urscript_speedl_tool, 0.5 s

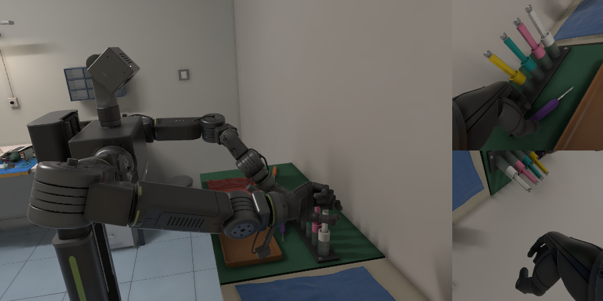R 201 322 530, 91 4 -42, 42 -2 91, 13, tips 14 22 91, 14 57 92, 6 37 63, -8 34 55, -18 33 50. L 143 532 871, 0 100 0, -99 0 16, 13, tips 13 -21 105, 13 -58 106, 5 -37 62, -8 -34 56, -18 -33 51. Base. Camera 564, -2 32 95, 100 7 0

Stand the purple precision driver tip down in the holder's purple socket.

speedl(in_tool([0.000, 0.000, 0.000, 0.00, 0.00, 0.00]), a=5) # right
rq_move(215) # right
set_thumb([0.000, 0.000, 0.000]) # right
set_index([0.000, 0.000, 0.000]) # right
set_middle([0.000, 0.000, 0.000]) # right
set_ring([0.000, 0.000, 0.000]) # right
set_little([0.000, 0.000, 0.000]) # right
speedl(in_tool([0.000, 0.000, 0.023, 0.00, 0.00, 0.00]), a=5) # left
rq_move(214) # left
set_thumb([0.000, 0.000, 0.000]) # left
set_index([0.000, 0.000, 0.000]) # left
set_middle([0.000, 0.000, 0.000]) # left
set_ring([0.000, 0.000, 0.000]) # left
set_little([0.000, 0.000, 0.000]) # left
set_base([0.000, 0.000, 0.000])
